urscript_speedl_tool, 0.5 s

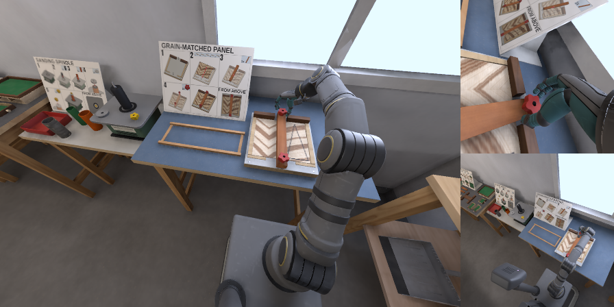R 236 441 567, 0 100 -1, -51 0 86, 47, tips 12 9 105, 20 69 105, 5 69 105. Base. Camera 1371, 0 80 60, 100 0 0

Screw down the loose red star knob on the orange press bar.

speedl(in_tool([0.000, 0.000, 0.000, 0.00, 0.00, 0.00]), a=5)
rq_move(180)
set_thumb([0.000, 0.025, 0.000])
set_index([0.000, -0.027, 0.000])
set_middle([0.000, -0.026, 0.000])
set_base([0.000, 0.000, 0.000])
